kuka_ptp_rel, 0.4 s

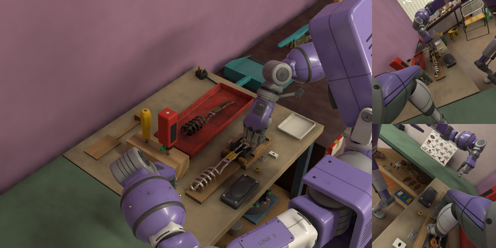R joints 126 50 -99 114 116 -54 -42, 421 -65 928, -1 0 -100, -13 99 0, 11, tips 16 29 124, 15 65 126, 7 43 74, -10 40 66. L joints 116 82 -77 102 122 -78 -59, 435 324 984, 1 0 -100, -23 97 0, 66, tips 15 8 124, 16 -102 125, 6 -43 74, -10 -40 66. Torso joints 374. Base. Camera -154 909 1926, 51 -57 -64, -74 -68 2

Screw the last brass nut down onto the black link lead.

R: PTP_REL {A1 -2.50, A2 -8.52, A3 2.83, A4 -7.26, A5 8.69, A6 -13.84, A7 -24.09}
L: PTP_REL {A1 -0.07, A2 -0.01, A3 -0.06, A4 0.00, A5 -0.02, A6 0.08, A7 -0.04}
L: GRIP(65.7)
